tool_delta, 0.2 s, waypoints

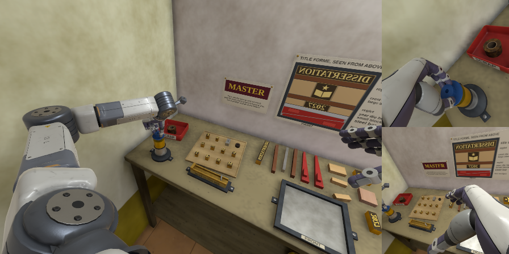R 282 212 209, -62 67 40, 50 -6 87, 96, tips 15 -12 123, 21 106 124, 4 106 125, -13 107 122, -28 104 102. L -153 482 619, 0 100 0, 70 0 -72, 21, tips 15 -27 124, 24 -63 125, 7 -64 126, -10 -42 56, -22 -42 51. Camera 627, 0 59 81, 100 0 0

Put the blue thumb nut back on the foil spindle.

R500500500 L500500503500500500485t502481494i498509497m499510496r500500500l501501500
